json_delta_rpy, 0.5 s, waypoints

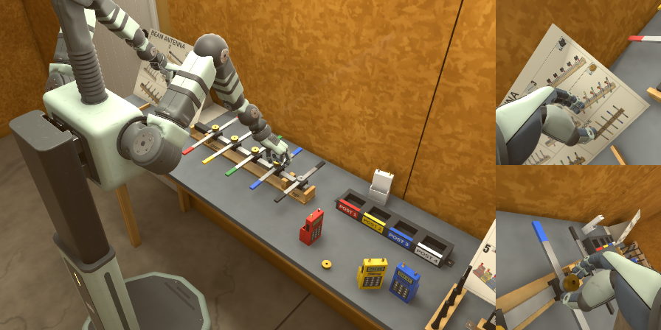R 494 -258 90, 0 1 -100, 37 -93 -1, 36, tips 13 15 104, 20 64 105, 5 63 105, -8 33 55. L 514 280 166, -1 0 -100, -100 -1 1, 37, tips 13 -14 104, 20 -64 106, 5 -64 105, -9 -34 56. Base. Camera -380 -960 1031, 55 53 -65, 68 -73 -2

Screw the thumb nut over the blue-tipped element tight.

{"right": {"position": {"x": 2.8, "y": -2.3, "z": 1.2}, "rotation": {"roll": -0.5, "pitch": -0.5, "yaw": 57.4}, "thumb": {"thumb_x": 0.0, "thumb_y": 0.1, "thumb_z": 0.0}, "index": {"index_x": -0.8, "index_y": 0.6, "index_z": 0.0}, "ring": {"ring_x": 0.0, "ring_y": 0.4, "ring_z": -0.4}}, "left": {"position": {"x": 0.1, "y": -0.6, "z": 0.2}, "rotation": {"roll": 0.1, "pitch": 0.0, "yaw": 0.0}, "thumb": {"thumb_x": 0.1, "thumb_y": -0.4, "thumb_z": 0.3}, "index": {"index_x": 0.0, "index_y": -0.7, "index_z": 0.0}, "middle": {"middle_x": 0.0, "middle_y": -0.3, "middle_z": 0.4}, "ring": {"ring_x": 0.0, "ring_y": 0.0, "ring_z": 0.1}}, "base": {"forward": 0.0, "left": 0.1, "turn_left": 0.0}}
